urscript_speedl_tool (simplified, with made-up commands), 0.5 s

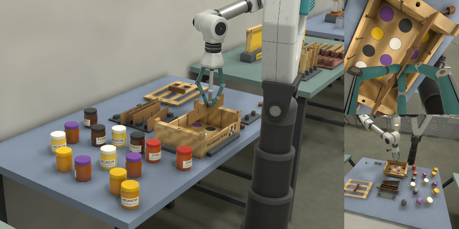R 158 656 1744, 0 100 0, 82 0 -57, 0, tips 0 -8 199, 4 3 199, -4 3 199. Base. Camera 800, 1 37 93, 100 -3 0

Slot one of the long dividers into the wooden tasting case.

speedl(in_tool([-0.001, 0.003, 0.028, 0.03, 0.04, 0.00]), a=5)
rq_move(222)
set_thumb([0.000, 0.000, 0.000])
set_index([0.000, 0.000, 0.000])
set_middle([0.000, 0.000, 0.000])
set_base([0.000, 0.000, 0.000])
